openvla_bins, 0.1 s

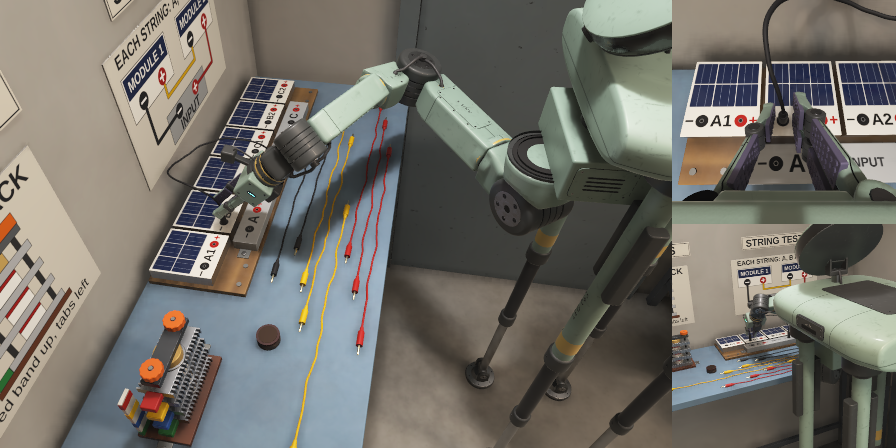R -225 -36 1016, -67 40 63, 19 -73 66, 20. Camera 806, -1 -68 -74

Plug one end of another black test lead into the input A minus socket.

136 117 112 126 139 132 43
